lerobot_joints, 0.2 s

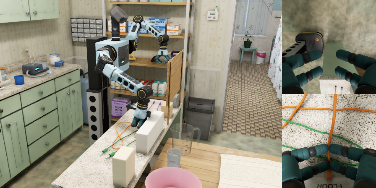R joints 94 67 -119 59 -77 79 79, 442 -563 893, -17 0 -99, -1 100 0, 0, tips 19 -8 107, 19 7 107, -19 7 107, -19 -7 107. L joints 11 131 -13 133 -58 65 27, 328 338 1056, 0 0 -100, 100 0 0, 22, tips 19 19 109, 19 -19 109, -19 -19 109, -19 19 109. Torso joints 728. Base. Camera 904 -1812 1563, -32 89 -33, 94 34 1
{"right_j1.pos": 93.8, "right_j2.pos": 67.1, "right_j3.pos": -118.6, "right_j4.pos": 58.9, "right_j5.pos": -77.3, "right_j6.pos": 78.8, "right_j7.pos": 78.8, "right_grip.pos": 0, "right_thumb_x.pos": 18.6, "right_thumb_y.pos": -7.8, "right_thumb_z.pos": 107.4, "right_index_x.pos": 18.6, "right_index_y.pos": 7.2, "right_index_z.pos": 107.5, "right_middle_x.pos": -18.6, "right_middle_y.pos": 7.5, "right_middle_z.pos": 106.5, "right_ring_x.pos": -18.6, "right_ring_y.pos": -7.0, "right_ring_z.pos": 106.7, "left_j1.pos": 10.9, "left_j2.pos": 130.6, "left_j3.pos": -12.6, "left_j4.pos": 133.4, "left_j5.pos": -57.9, "left_j6.pos": 64.8, "left_j7.pos": 27.2, "left_grip.pos": 19, "left_thumb_x.pos": 18.6, "left_thumb_y.pos": 18.9, "left_thumb_z.pos": 108.8, "left_index_x.pos": 18.6, "left_index_y.pos": -19.0, "left_index_z.pos": 108.9, "left_middle_x.pos": -18.6, "left_middle_y.pos": -19.0, "left_middle_z.pos": 108.9, "left_ring_x.pos": -18.6, "left_ring_y.pos": 18.8, "left_ring_z.pos": 108.9, "t1.pos": 727.6, "forward.pos": 0.0, "left.pos": 0.0, "turn_left.pos": 0.0}

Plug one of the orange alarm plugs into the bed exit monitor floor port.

{"right_j1.pos": 93.8, "right_j2.pos": 67.2, "right_j3.pos": -118.6, "right_j4.pos": 59.0, "right_j5.pos": -77.3, "right_j6.pos": 78.8, "right_j7.pos": 78.8, "right_grip.pos": 22, "right_thumb_x.pos": 18.6, "right_thumb_y.pos": -21.8, "right_thumb_z.pos": 109.4, "right_index_x.pos": 18.6, "right_index_y.pos": 21.2, "right_index_z.pos": 109.5, "right_middle_x.pos": -18.6, "right_middle_y.pos": 21.5, "right_middle_z.pos": 109.5, "right_ring_x.pos": -18.6, "right_ring_y.pos": -21.0, "right_ring_z.pos": 109.7, "left_j1.pos": 10.8, "left_j2.pos": 130.6, "left_j3.pos": -12.5, "left_j4.pos": 133.4, "left_j5.pos": -57.9, "left_j6.pos": 64.8, "left_j7.pos": 27.2, "left_grip.pos": 19, "left_thumb_x.pos": 18.6, "left_thumb_y.pos": 19.0, "left_thumb_z.pos": 108.9, "left_index_x.pos": 18.6, "left_index_y.pos": -18.7, "left_index_z.pos": 109.4, "left_middle_x.pos": -18.6, "left_middle_y.pos": -18.6, "left_middle_z.pos": 109.4, "left_ring_x.pos": -18.6, "left_ring_y.pos": 19.4, "left_ring_z.pos": 109.4, "t1.pos": 727.6, "forward.pos": -0.1, "left.pos": 0.0, "turn_left.pos": 0.0}
